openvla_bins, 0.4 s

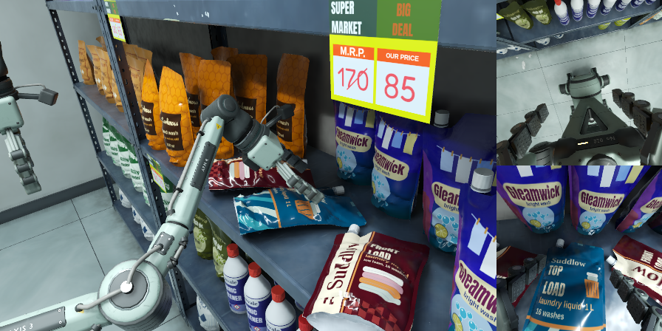R 132 37 782, 76 54 36, 10 45 -89, 116. L -409 26 711, 11 88 46, 54 33 -77, 116. Camera 1379, -11 -88 -46

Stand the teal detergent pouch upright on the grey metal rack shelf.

142 154 140 128 125 127 255 128 128 128 128 128 128 255
